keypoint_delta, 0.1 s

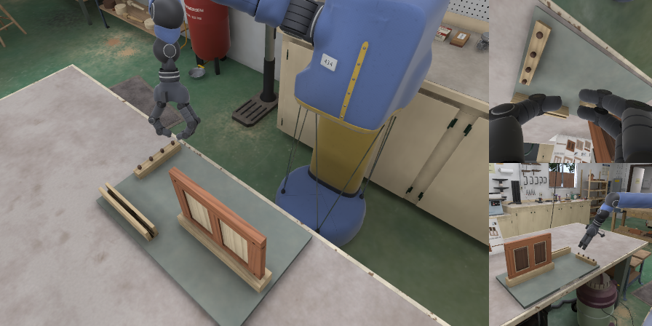R -243 714 711, -2 90 -44, 97 -8 -23, 25, tips 0 -25 157, 15 22 160, -15 22 160. Base. Camera 890, -2 77 64, 100 3 0

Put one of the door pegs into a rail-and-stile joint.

R492513526493501501499496490t500499501i500501501m500501501 B500500500
